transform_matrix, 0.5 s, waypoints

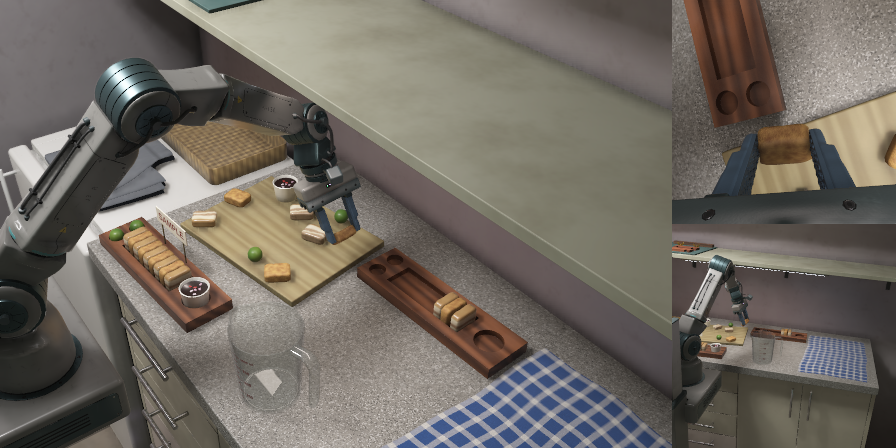R 639 -103 102, 15 -32 -94, -97 11 -19, 44. Base. Camera -56 -1026 979, 48 65 -60, 81 -59 0
matrix: -0.169 -0.974 0.148 0.639 -0.941 0.114 -0.320 -0.103 0.294 -0.193 -0.936 0.102; gripper: 0.044
base: 0.000 0.000 0.000

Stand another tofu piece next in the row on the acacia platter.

matrix: -0.074 -0.992 0.098 0.681 -0.756 -0.008 -0.655 -0.212 0.651 -0.122 -0.749 0.092; gripper: 0.043
